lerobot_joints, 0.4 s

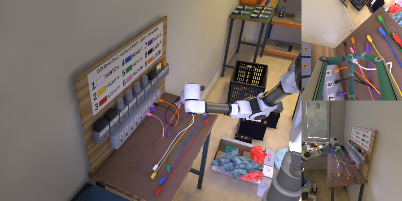R joints 19 23 -32 104 -19 -112 -91, 543 -385 127, 25 -68 -69, -24 65 -73, 7, tips 0 -6 197, 11 5 199, -11 5 199. Torso joints 434. Base. Camera 268 869 1025, 29 -76 -58, -93 -36 0
{"j1.pos": 18.9, "j2.pos": 22.9, "j3.pos": -32.4, "j4.pos": 103.9, "j5.pos": -19.3, "j6.pos": -112.5, "j7.pos": -91.1, "grip.pos": 4, "thumb_x.pos": 0.0, "thumb_y.pos": -5.6, "thumb_z.pos": 197.5, "index_x.pos": 10.8, "index_y.pos": 5.1, "index_z.pos": 199.1, "middle_x.pos": -10.5, "middle_y.pos": 5.5, "middle_z.pos": 198.8, "t1.pos": 433.8, "forward.pos": 0.0, "left.pos": 0.0, "turn_left.pos": 0.0}

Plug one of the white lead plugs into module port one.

{"j1.pos": 20.0, "j2.pos": 21.8, "j3.pos": -42.8, "j4.pos": 109.8, "j5.pos": -19.9, "j6.pos": -107.0, "j7.pos": -98.3, "grip.pos": 3, "thumb_x.pos": 0.0, "thumb_y.pos": 2.5, "thumb_z.pos": 195.5, "index_x.pos": -13.2, "index_y.pos": -1.8, "index_z.pos": 189.1, "middle_x.pos": 12.5, "middle_y.pos": -1.4, "middle_z.pos": 189.8, "t1.pos": 433.8, "forward.pos": 0.0, "left.pos": 0.0, "turn_left.pos": 0.0}
